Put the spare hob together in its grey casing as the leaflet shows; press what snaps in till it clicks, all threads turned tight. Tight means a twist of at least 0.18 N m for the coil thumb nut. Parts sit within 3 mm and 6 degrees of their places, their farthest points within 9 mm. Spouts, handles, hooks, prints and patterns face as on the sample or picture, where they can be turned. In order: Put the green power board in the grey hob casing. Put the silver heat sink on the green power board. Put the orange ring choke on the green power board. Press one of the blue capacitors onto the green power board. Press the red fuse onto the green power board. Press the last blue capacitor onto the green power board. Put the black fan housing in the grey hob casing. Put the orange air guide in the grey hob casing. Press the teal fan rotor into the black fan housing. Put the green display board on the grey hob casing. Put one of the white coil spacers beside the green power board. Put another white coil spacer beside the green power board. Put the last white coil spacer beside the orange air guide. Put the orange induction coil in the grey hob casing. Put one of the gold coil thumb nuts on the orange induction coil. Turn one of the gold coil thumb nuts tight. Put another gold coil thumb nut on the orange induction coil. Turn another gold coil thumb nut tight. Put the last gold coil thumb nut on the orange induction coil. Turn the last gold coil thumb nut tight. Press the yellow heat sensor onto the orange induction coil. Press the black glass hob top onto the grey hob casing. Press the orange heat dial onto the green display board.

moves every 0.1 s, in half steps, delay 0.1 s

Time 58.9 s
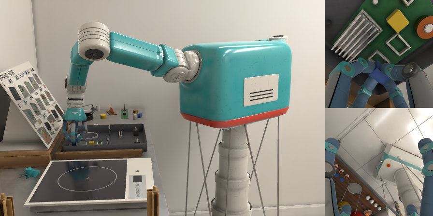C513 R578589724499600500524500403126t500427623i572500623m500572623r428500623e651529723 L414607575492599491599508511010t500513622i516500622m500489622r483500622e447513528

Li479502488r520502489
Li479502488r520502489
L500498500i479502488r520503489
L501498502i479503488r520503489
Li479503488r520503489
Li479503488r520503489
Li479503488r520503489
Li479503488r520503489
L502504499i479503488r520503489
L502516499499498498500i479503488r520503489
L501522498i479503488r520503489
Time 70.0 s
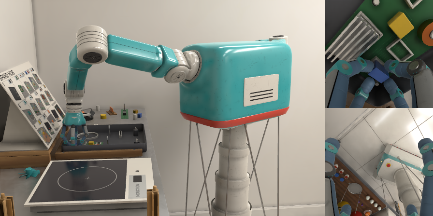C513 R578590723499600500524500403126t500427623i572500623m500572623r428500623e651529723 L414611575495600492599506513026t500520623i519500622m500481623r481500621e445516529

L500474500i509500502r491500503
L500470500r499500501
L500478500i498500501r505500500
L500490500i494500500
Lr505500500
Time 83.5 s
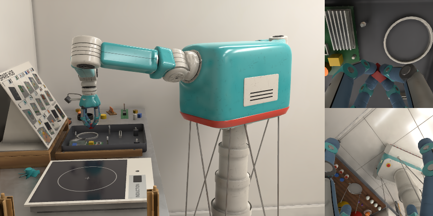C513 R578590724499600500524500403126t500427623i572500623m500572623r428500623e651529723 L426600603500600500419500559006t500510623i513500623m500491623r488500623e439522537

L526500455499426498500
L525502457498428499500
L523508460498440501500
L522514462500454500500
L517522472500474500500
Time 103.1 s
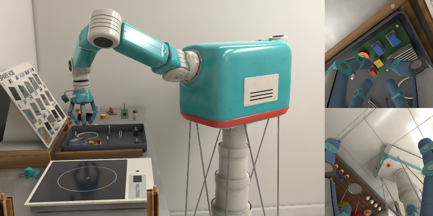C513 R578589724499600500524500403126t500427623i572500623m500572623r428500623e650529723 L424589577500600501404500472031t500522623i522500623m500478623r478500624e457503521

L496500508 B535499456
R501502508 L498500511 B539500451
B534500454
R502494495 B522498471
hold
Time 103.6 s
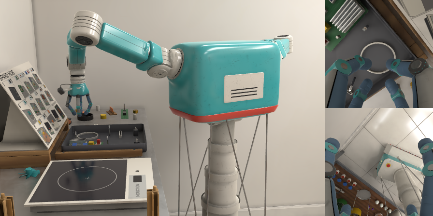C513 R587590736500600500509500400126t500427623i572500623m500572623r428500623e658529725 L412590615500600501401500487031t500522623i522500623m500478623r478500624e437504552

R499496494 L502496490
hold
hold
hold
hold
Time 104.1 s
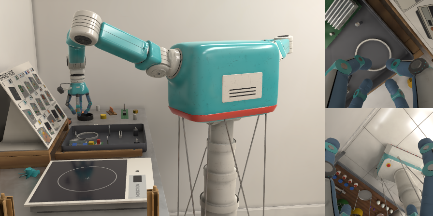C513 R586590737499600500509500400126t500427623i572500623m500572623r428500623e658529725 L411590616500600501401500487031t500522623i522500623m500478623r478500624e435503556

L502496495500500500500
hold
L501498502
hold
L500498509t500508501i509500500m500491500r492500500 B500500500
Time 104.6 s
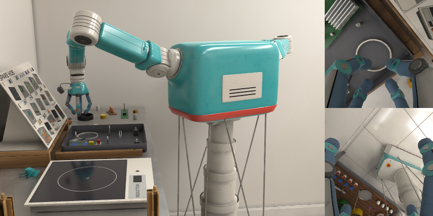C513 R586590737499600500509500400126t500427623i572500623m500572623r428500623e658529726 L411590615500600500401500487031t500522623i522500623m500478623r478500624e436503556

L500500529500498500500t500517501i517500500m500483500r483500500
L498502556500496500500t500523500i524500500m500476500r476500500
L498504579500494500500t500523500i524500500m500476500r475500500
L498504594500494500500i517500499r483500499
L499504600500494500500
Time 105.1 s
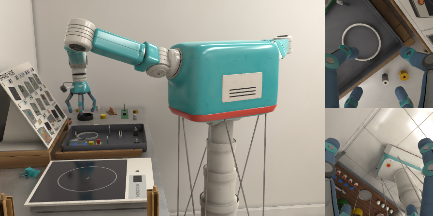C513 R586590737499600500509500400126t500427623i572500623m500572623r428500623e657529726 L411591629500600500401500484082t500548624i547500624m500453624r453500624e429509562

L498504603501492502500
L497504601501492502500
L497506601500492500500
L495506600500492500500
L490508600501492502500e488540596
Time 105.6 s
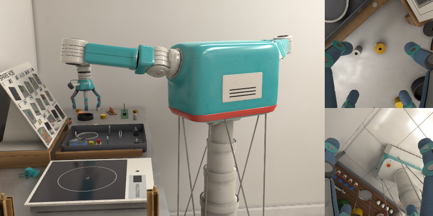C513 R586590737499600500509500400126t500427623i572500623m500572623r428500623e658529726 L410593656501600500403501477092t500553624i553500623m500447624r447500623e418525583

L486508600501492502500e495532597
L480508598501492502500
L477510595500492500500
L471512592500492500500
L466512587501492502500
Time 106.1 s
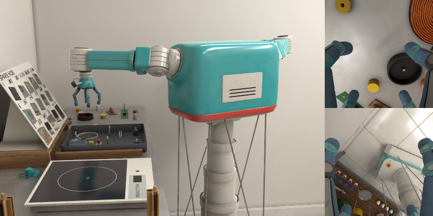C513 R586590737499600500509500400126t500427623i572500623m500572623r428500623e658529726 L405596683501600500405501470092t500553624i553500623m500447624r447500623e418535610

L467512575501492502500
L471508556501494502500
L480504532501496502500
L492500511
L498496501
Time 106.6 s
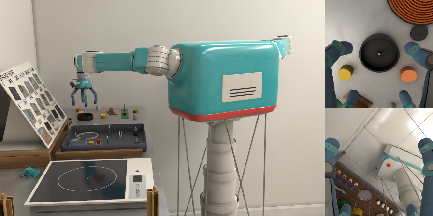C513 R586590737499600500509500400126t500427623i572500623m500572623r428500623e658529726 L398599699501600500406500465092t500553624i553500623m500447624r447500623e426540632

hold
hold
L502512499500490500500
L502528499500478500500
L501540497500470500500
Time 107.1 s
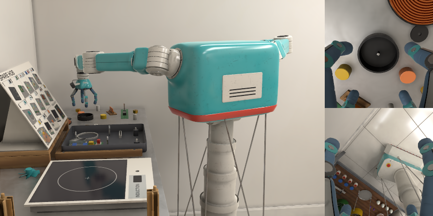C513 R586590737499600500509500400126t500427623i572500623m500572623r428500623e658529726 L398600699500600500408500460092t500553624i553500623m500447624r447500623e426540633

L501544497500470500500
L502544499501476502500
L502542499501484502500
L501536497500492500500
L501524497
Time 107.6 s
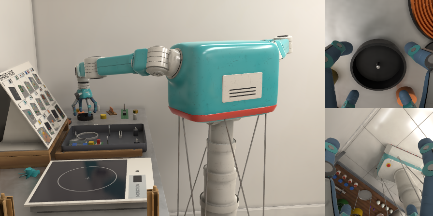C513 R586590737499600500509500400126t500427623i572500623m500572623r428500623e658529726 L398613699500600500419500441092t500553624i553500623m500447624r447500623e427546634

L502512499
hold
hold
hold
hold
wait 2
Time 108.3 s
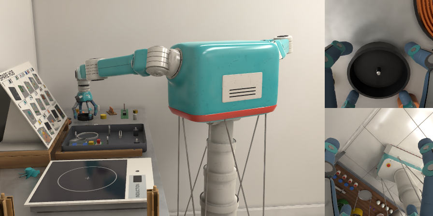C513 R586590737499600500509500400126t500427623i572500623m500572623r428500623e658529726 L398615699500600500419500441092t500553624i553500623m500447624r447500623e428548635

L502496499
hold
hold
hold
L500496500t500495499i494500500m500504499r505500500
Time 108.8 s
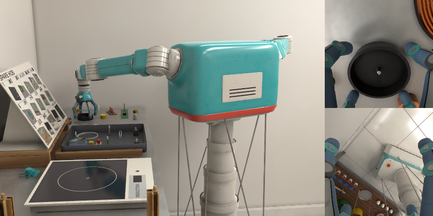C513 R586590737499600500509500400126t500427623i572500623m500572623r428500623e658529726 L398615699500600500419500441092t500553624i553500623m500447624r447500623e428548635

hold
Lt500496500m500505500r505500500
Lt500498500i495500500m500506500r505500500
Li495500500r505500500
Lt500498500i495500500m500505500r505500500
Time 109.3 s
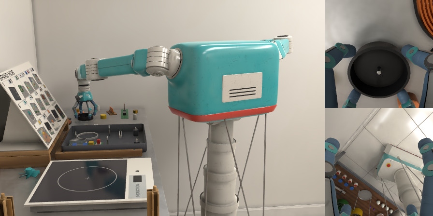C513 R586590737499600500509500400126t500427623i572500623m500572623r428500623e658529726 L398615699500600500419500441082t500548623i548500623m500453623r452500623e428548635

Lt500497500i500500501m500501500r501500500
Lt500496500i492500500m500508500r508500500
Lt500491499i483500498m500516498r516500498
Lt500486498i476500495m500523496r523500496
hold
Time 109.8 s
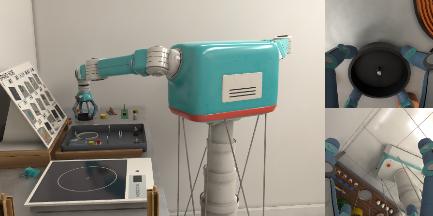C513 R586590737499600500509500400126t500427623i572500623m500572623r428500623e658529726 L398615699500600500419500441077t500547623i545500623m500456623r455500623e428548635

Li478500496
Lm500521496
hold
hold
L501480497
